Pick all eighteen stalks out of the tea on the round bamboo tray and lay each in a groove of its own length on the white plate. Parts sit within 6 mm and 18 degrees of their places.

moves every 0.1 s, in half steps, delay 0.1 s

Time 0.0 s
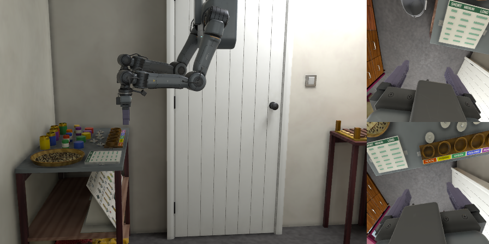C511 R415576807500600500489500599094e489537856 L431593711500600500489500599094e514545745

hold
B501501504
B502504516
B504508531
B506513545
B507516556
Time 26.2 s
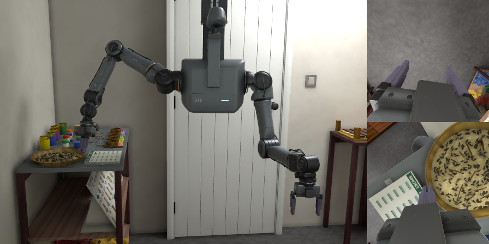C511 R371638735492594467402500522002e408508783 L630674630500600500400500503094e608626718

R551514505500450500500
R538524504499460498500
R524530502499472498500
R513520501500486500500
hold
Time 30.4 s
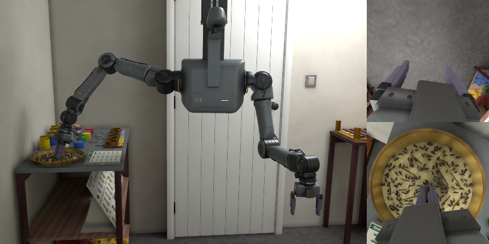C511 R334647739475594477433500574009e398525778 L630674630500600500400500503094e608626718

hold
R502498499
R504486499500496500500
R510472500500490500500
R530466500500476500500
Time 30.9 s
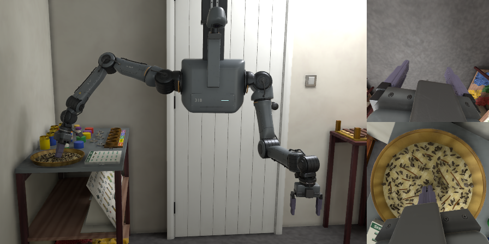C511 R335646739475594477432500573002e399524778 L630674630500600500400500503094e608626718

R552468499500464500500
R578476498500458500500
R595486497499454498500
R603494499499454498500e523460508
R604498500499454498500
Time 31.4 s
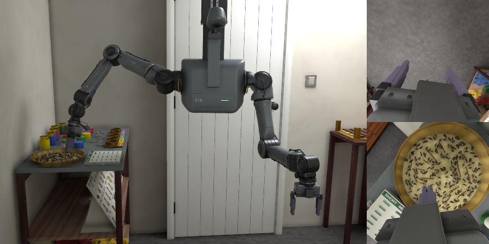C511 R351638739484594470412500547002e405513783 L630674630500600500400500503094e608626718

R604502500500454500500
R602504500500454500500
R590508501499454498500
R576516502500456497500
R557524500500464500500
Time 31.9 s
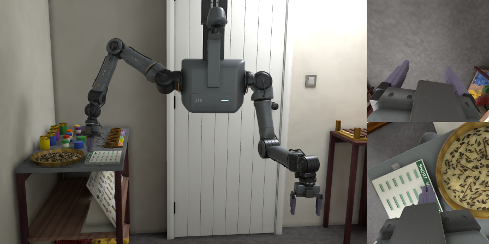C511 R379639739498594466400500505002e409505783 L630674630500600500400500503094e608626718

R538528502500474500500
R520520500
R504506499500496500500
hold
R498500501
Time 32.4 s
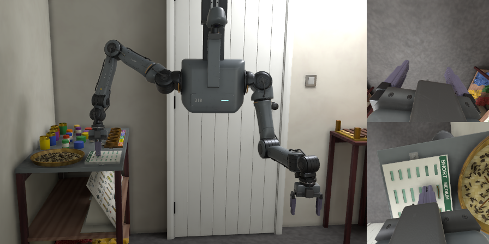C511 R388644740505594466401500484002e407507780 L630674630500600500400500503094e608626718

hold
hold
hold
hold
hold
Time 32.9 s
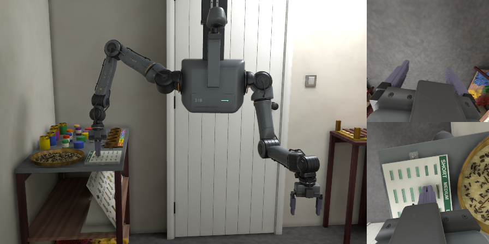C511 R388644740505594466401500484002e407507780 L630674630500600500400500503094e608626718

hold
hold
hold
hold
hold
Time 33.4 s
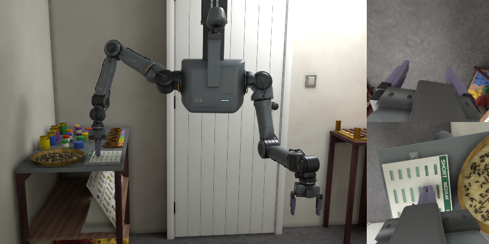C511 R388644740505594466401500484002e407507780 L630674630500600500400500503094e608626718

hold
R497504500500508500500
R497508500500512500510
R498506501500508500508
hold
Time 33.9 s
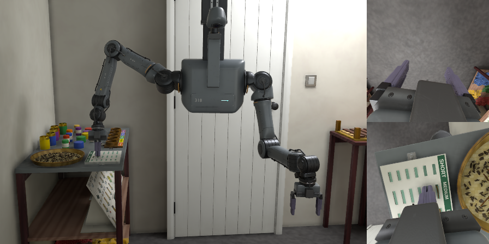C511 R388645740504594466401500489002e407508781 L630674630500600500400500503094e608626718

hold
hold
hold
R499498498500502500500
R488488497500504500500
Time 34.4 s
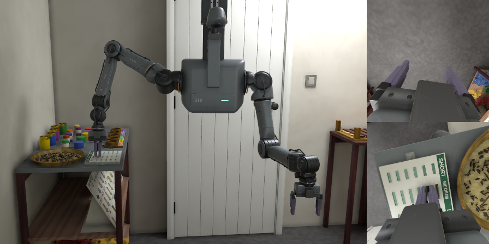C511 R387645740503594466401500490010e407508781 L630674630500600500400500503094e608626718

R471476491500506500500
R445474486500508500500
R421476481500510500500
R401482473500512500500
R386488470500512500500
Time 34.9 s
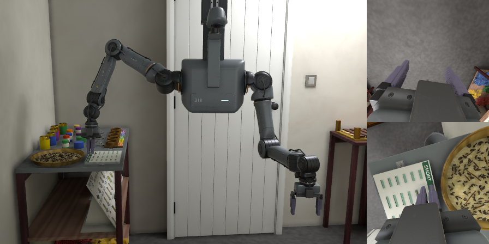C511 R376640737501594466400500496010e407507781 L630674630500600500400500503094e608626718

R380494469500512500500
R380498469500512500500
R380502469500514500500
R382504467501514502500
R394508471501512502500
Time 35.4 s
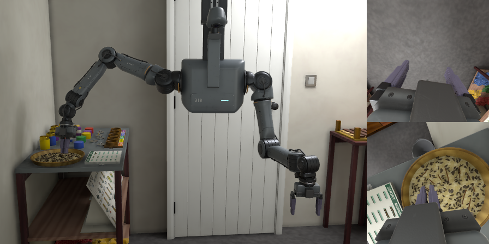C511 R344638728498594466400501508010e399519773 L630674630500600500400500503094e608626718

R413516477500512500500
R437526485501510502500
R458530491500506503500
R479520495500504503500
hold
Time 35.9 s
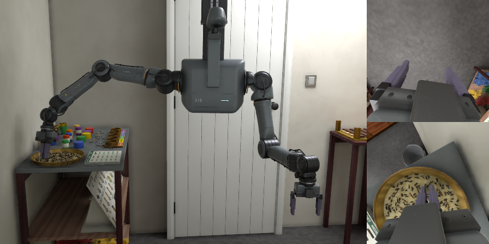C511 R322643722495594466402501518010e393535762 L630674630500600500400500503094e608626718

hold
hold
R500502500
hold
R500508500500496500500
